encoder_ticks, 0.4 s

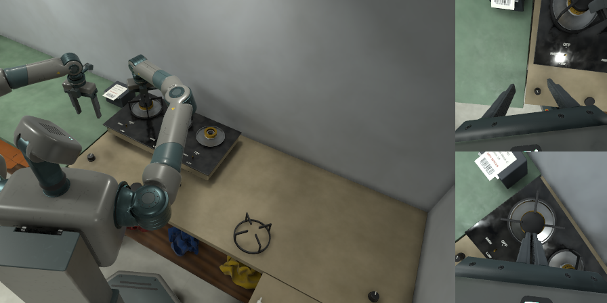R joints 97 7 -103 55 -82 75 -152, 800 -21 1009, 17 6 -98, 34 -94 0, 5. L joints 100 35 -97 91 -82 89 -135, 660 200 1054, 0 0 -100, -18 -98 0, 87. Torso joints 739. Base. Camera -449 -463 2116, 66 2 -75, 7 -100 4
3149,2125,874,2672,1110,2899,316,5,3188,2445,950,3081,1115,3060,514,87,739,0,0,2048

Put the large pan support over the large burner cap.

3148,2123,874,2668,1111,2900,314,22,3187,2445,950,3080,1115,3060,514,87,739,0,0,2048
